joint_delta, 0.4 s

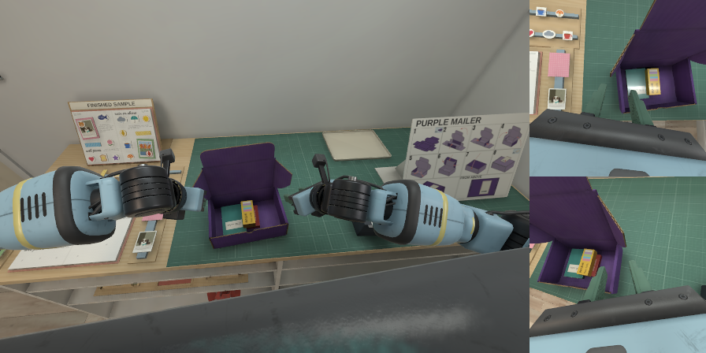R joints 54 49 -66 129 24 -69 56, 446 -153 160, 66 25 -71, 35 -94 -1, 40. L joints 81 40 -86 123 44 -81 69, 449 122 184, 51 -11 -85, -25 -97 -3, 40. Torso joints 507. Base. Camera 105 -12 630, 66 -10 -74, -16 -99 0

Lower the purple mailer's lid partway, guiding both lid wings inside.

R533599494462601763306500 L574531524411705586178500 B500500500
